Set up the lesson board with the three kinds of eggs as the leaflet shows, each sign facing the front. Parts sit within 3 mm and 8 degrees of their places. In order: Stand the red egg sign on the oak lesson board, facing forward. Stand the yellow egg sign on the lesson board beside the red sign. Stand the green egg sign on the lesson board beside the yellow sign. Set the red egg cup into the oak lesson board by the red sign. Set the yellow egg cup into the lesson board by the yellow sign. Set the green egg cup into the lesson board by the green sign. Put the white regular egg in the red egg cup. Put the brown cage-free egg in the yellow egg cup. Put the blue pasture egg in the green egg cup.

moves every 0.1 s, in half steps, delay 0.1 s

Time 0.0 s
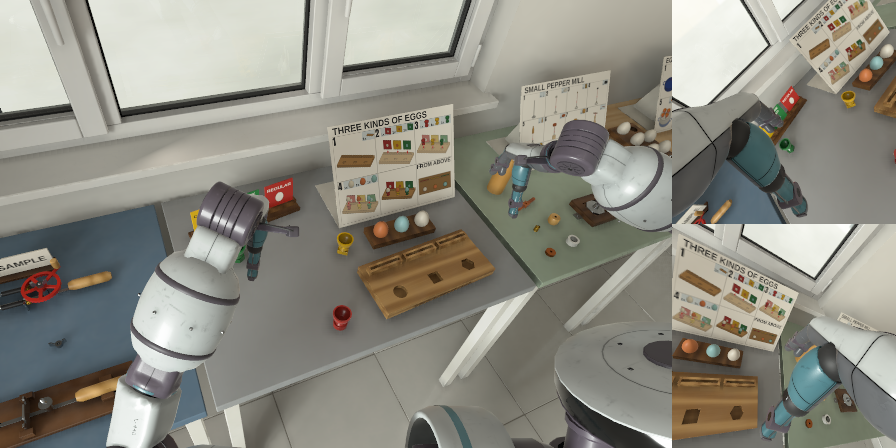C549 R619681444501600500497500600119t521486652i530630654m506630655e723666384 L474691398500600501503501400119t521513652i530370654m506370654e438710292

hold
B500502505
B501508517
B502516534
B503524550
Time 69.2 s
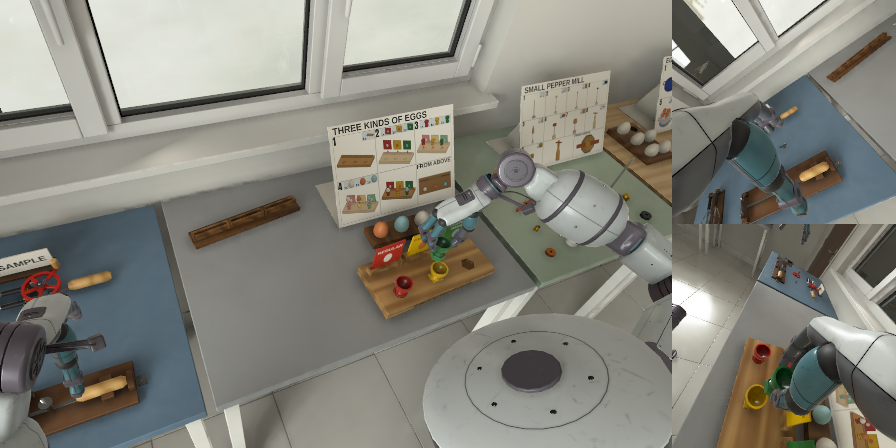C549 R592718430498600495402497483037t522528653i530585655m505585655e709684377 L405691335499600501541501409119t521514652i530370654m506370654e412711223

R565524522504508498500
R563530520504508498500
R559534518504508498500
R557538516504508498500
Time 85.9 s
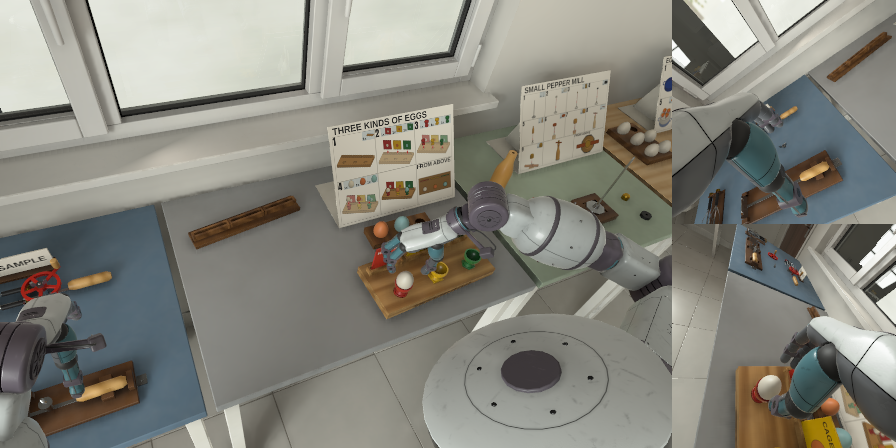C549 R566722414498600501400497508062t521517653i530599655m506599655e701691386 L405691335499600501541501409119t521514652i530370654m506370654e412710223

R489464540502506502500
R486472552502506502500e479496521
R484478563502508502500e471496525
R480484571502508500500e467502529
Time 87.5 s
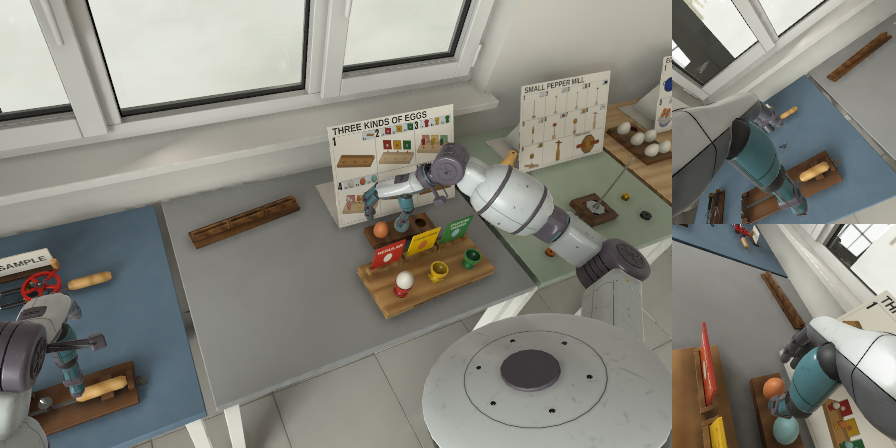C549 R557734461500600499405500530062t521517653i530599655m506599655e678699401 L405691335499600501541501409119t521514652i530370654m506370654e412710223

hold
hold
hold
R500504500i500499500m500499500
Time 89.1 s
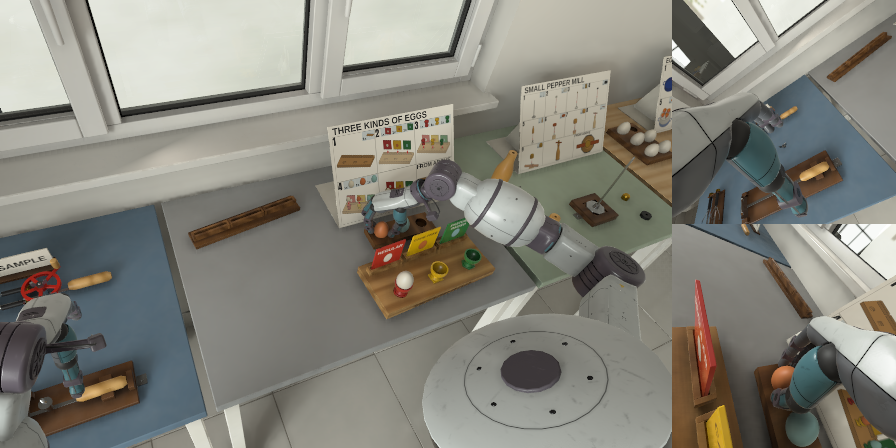C549 R557747462500600500405500530037t521528654i530586655m506584655e679704399 L405691335499600501541501409119t521514652i530370654m506370654e412710223

Rt501509498i500491498m500497498
Rt500508499
Rt501509498
R500496500
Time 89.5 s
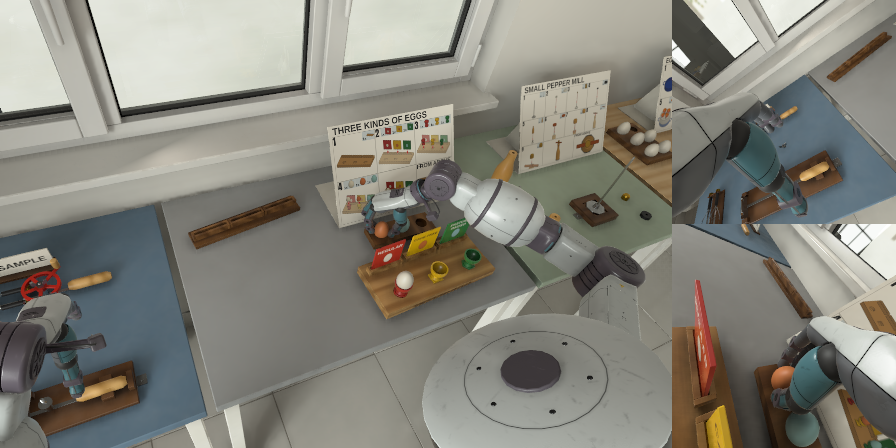C549 R557747462500600500405500530035t521528653i530583655m505584654e679704399 L405691335499600501541501409119t521514652i530370654m506370654e412710223

R500482500
R500464498500500502500e504482502
R504450496502498504500
R508444492504494504500
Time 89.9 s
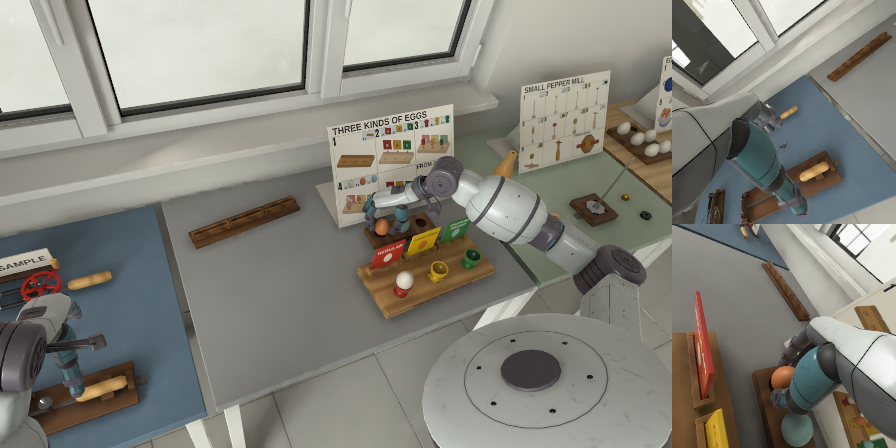C549 R557741462499600500405499530035t521529653i530583655m505584654e680702400 L405691335499600501541501409119t521514652i530370654m506370654e412710223

R516442485504492504500
R523438477504492504500
R533434467504492504500
R541428457504492504500t501511498i500492498
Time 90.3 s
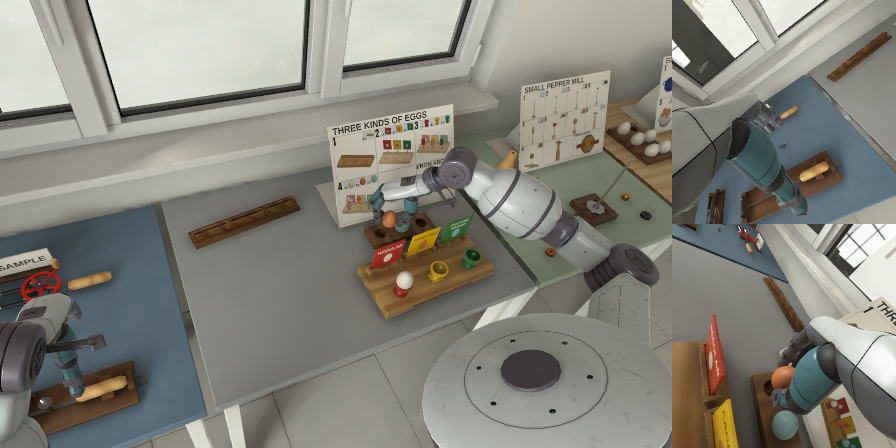C549 R561729457496600504403495524035t521529653i530583655m505584654e685698397 L405691335499600501541501409119t521514652i530370654m506370654e412711223

R548428450502490504500t501512498m501497499e553464468
R552432448502490502500t501513498i499491498
R548444450502490502500
R541460455500492500500
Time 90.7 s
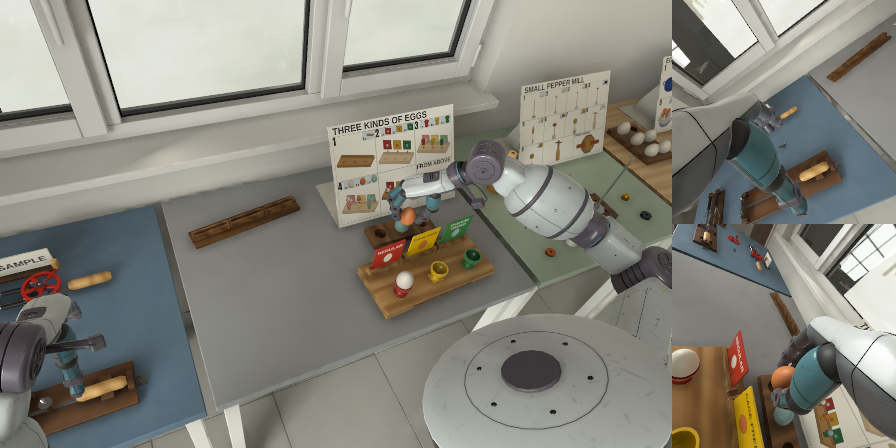C549 R571715448493600507402492518034t521529653i530583655m506584654e696691390 L405691335499600501541501409119t521514652i530370654m506370654e412711223

R535478459498494498500
R533486463498494498500
R533498463498494498500
R533506461498494498500
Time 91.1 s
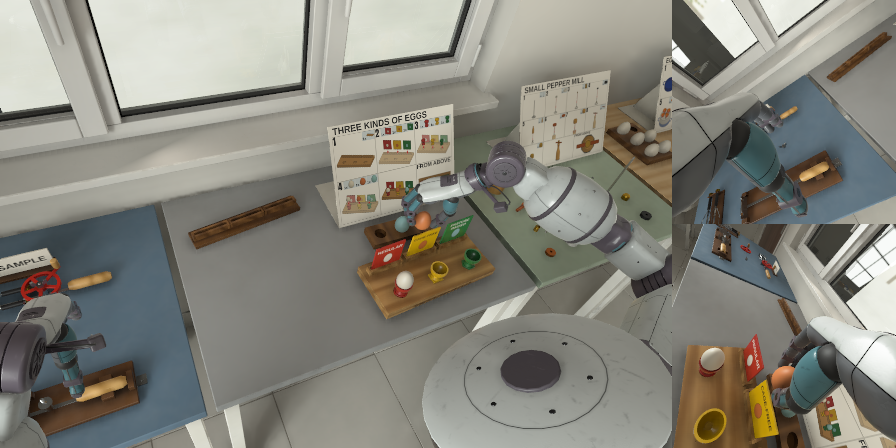C549 R577712440494600506401493514034t521529653i530583655m506584654e701689386 L405691335499600501541501409119t521514652i530370654m506370654e412711223

R533518461496494498500
R535528461496494496500
R535538463496494494500
R533546465496494494500
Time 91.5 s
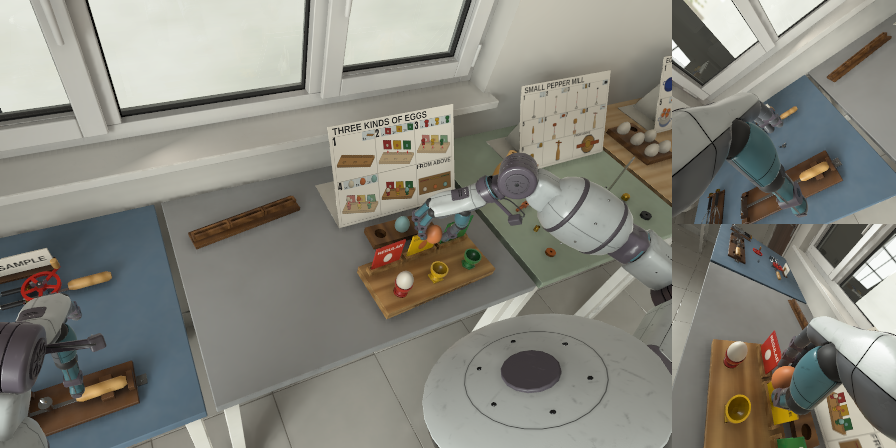C549 R585717431496600504401496510034t521529653i530583655m506584654e710687377 L405691335499600501541501409119t521514652i530370654m506370654e412711223

R533556467494494494500
R531560471494494494500
R525552477494494496500
R517538483
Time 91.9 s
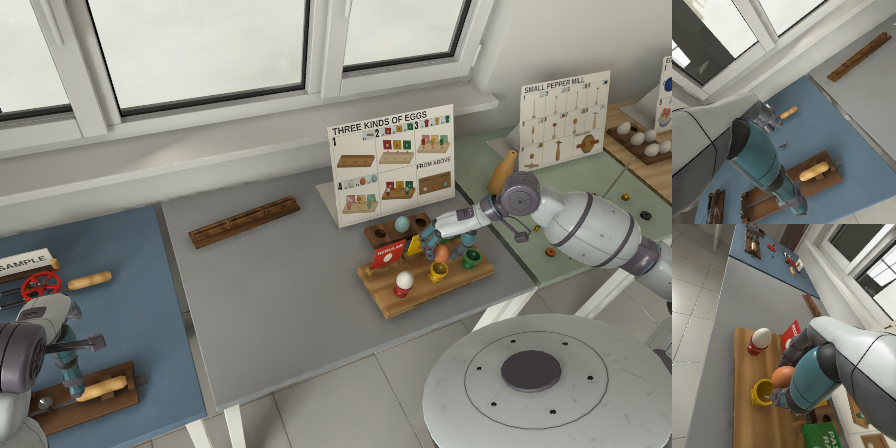C549 R591728425499600500400499506034t521529653i530583655m506584654e714686371 L405691335499600501541501409119t521514652i530370654m506370654e412711223

R510520492
hold
hold
R500498502500500498500
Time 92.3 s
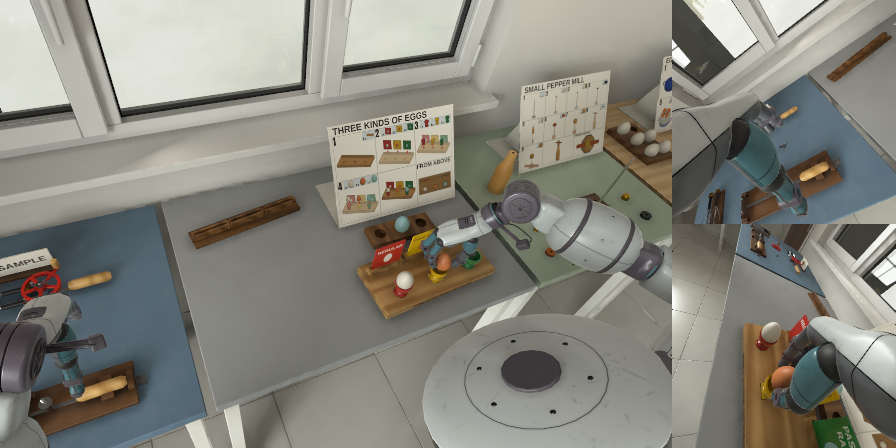C549 R592731424499600500400500505034t521529653i530583655m506584654e715685370 L405691335499600501541501409119t521514652i530370654m506370654e412710223

hold
hold
hold
R500502498
R500508500500500502500
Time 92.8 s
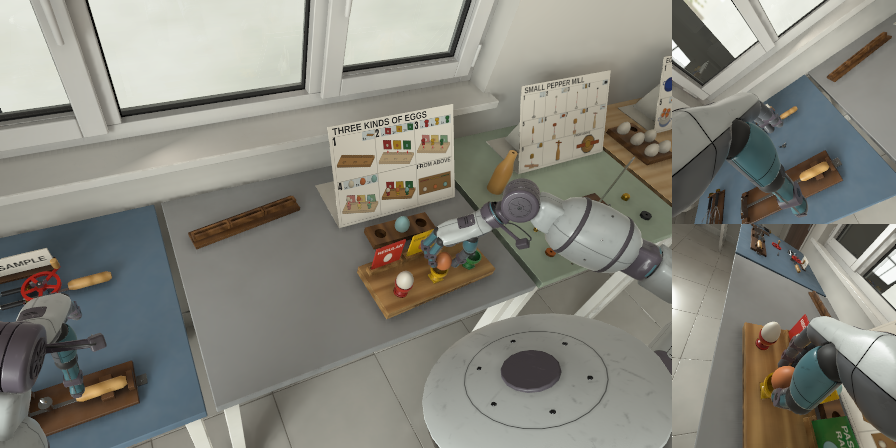C549 R593731424500600500400500505034t521529653i530583655m506584654e715686370 L405691335499600501541501409119t521514652i530370654m506370654e412710223

R500512500
R500512500
R500512500
R500512500
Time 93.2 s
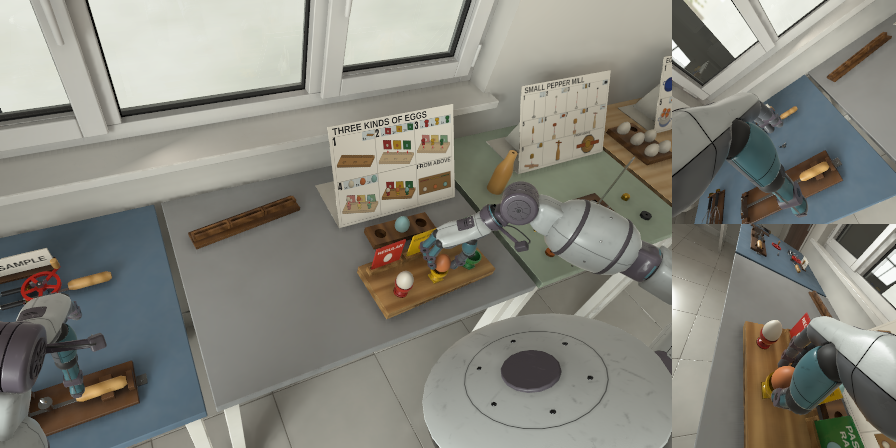C549 R592733424499600500400499505034t521529653i530583655m506584654e715686369 L405691335499600501541501409119t521514652i530370654m506370654e412710223

R500512500
R500510500
R500510500
R500512500
